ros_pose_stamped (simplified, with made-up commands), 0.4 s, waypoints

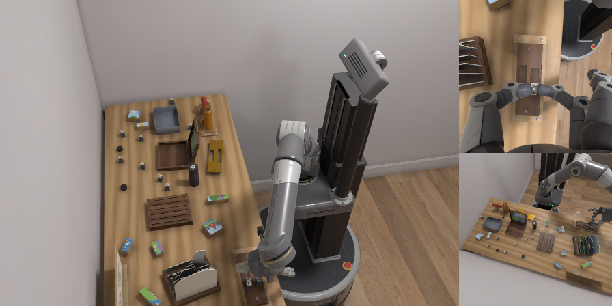R 349 463 82, 3 -38 -93, -100 1 -4, 7, tips 0 -18 158, 30 105 171, 0 13 160, -30 105 171. Base. Camera 613 1255 1433, -14 -69 -71, -98 19 1
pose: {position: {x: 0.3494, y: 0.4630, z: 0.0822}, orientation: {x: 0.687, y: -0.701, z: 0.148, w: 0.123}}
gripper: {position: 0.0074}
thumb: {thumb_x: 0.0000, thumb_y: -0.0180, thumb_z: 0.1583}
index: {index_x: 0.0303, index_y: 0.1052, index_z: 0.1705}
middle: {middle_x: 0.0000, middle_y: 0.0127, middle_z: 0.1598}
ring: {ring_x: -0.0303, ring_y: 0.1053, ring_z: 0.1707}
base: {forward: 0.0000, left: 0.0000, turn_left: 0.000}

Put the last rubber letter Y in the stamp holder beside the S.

pose: {position: {x: 0.3488, y: 0.4631, z: 0.0686}, orientation: {x: 0.686, y: -0.680, z: 0.200, w: 0.164}}
gripper: {position: 0.0000}
thumb: {thumb_x: 0.0000, thumb_y: -0.0150, thumb_z: 0.1564}
index: {index_x: 0.0303, index_y: 0.1060, index_z: 0.1707}
middle: {middle_x: 0.0000, middle_y: 0.0081, middle_z: 0.1573}
ring: {ring_x: -0.0303, ring_y: 0.1053, ring_z: 0.1706}
